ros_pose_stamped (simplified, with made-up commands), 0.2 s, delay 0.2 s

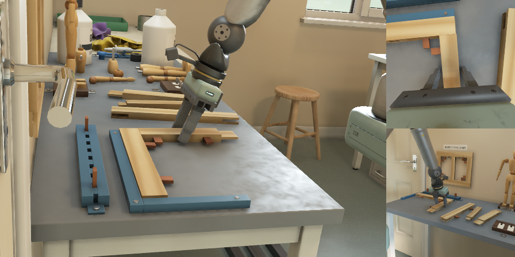R 554 -45 797, 34 0 -94, 0 -100 0, 52. Camera 799 856 1121, -27 -91 -32, -96 26 9
pose: {position: {x: 0.5545, y: -0.0449, z: 0.7969}, orientation: {x: 0.985, y: 0.000, z: 0.174, w: 0.001}}
gripper: {position: 0.0525}

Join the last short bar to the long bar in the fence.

pose: {position: {x: 0.5542, y: -0.0461, z: 0.8190}, orientation: {x: 0.984, y: 0.005, z: 0.179, w: 0.002}}
